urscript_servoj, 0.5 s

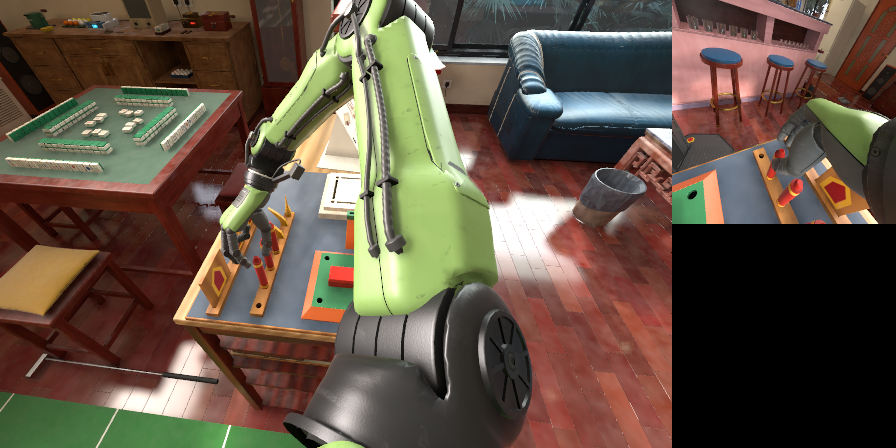R joints -45 125 95 52 84, 397 -315 138, -26 18 -95, 41 91 6, 28, tips 15 26 125, 23 69 126, 6 68 126, -10 40 66. Torso joints 688. Base. Head -62 46. Camera 72 -71 607, 34 -61 -72, -88 -48 -1
servoj([-0.7913, 2.1792, 1.6621, 0.9142, 1.4658])
rq_move(181)
set_thumb([0.015, 0.026, 0.125])
set_index([0.023, 0.069, 0.126])
set_middle([0.006, 0.068, 0.126])
set_ring([-0.010, 0.040, 0.066])
set_torso([0.688])
set_base([0.000, 0.000, 0.0000])
set_head([-1.0734, 0.8040])

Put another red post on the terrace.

servoj([-0.8649, 2.1754, 1.7377, 0.6766, 1.3955])
set_index([0.023, 0.068, 0.126])
set_middle([0.006, 0.069, 0.126])
set_ring([-0.010, 0.041, 0.065])
set_base([0.000, 0.000, 0.0001])
